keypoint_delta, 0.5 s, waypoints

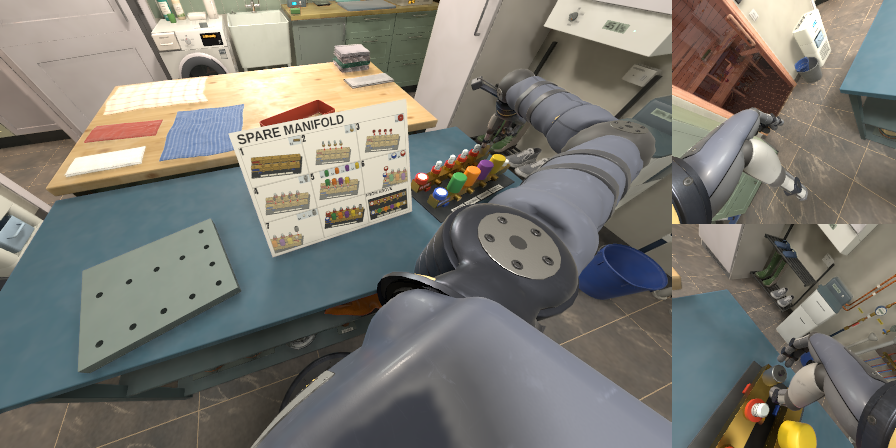R 515 426 679, 0 100 0, 79 0 61, 40, tips 15 19 124, 24 74 125, 6 74 126, -9 40 65, -22 39 59. L -568 283 -298, 0 100 0, 96 0 -27, 96, tips 15 12 123, 21 -106 124, 4 -106 125, -12 -107 122, -28 -104 102. Base. Head -45 52. Camera 522, 0 79 61, 100 0 0

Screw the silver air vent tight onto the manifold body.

R458443439483500488515500512t500490500i499510501m500510500r500500501l500500500 L500500500 B500500500
